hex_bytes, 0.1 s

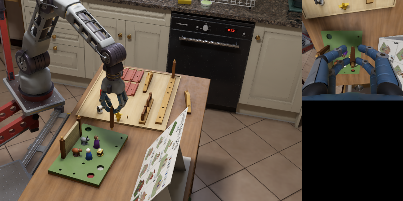R -100 1060 1423, 0 100 1, 96 0 -29, 26, tips 18 -21 147, 18 21 147, -18 13 145, -18 -13 145. Base. Camera 1253, 3 58 81, 100 -5 0

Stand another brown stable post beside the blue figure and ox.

6877B48037F480280ECBD800800800800800800800800800800800800800800800
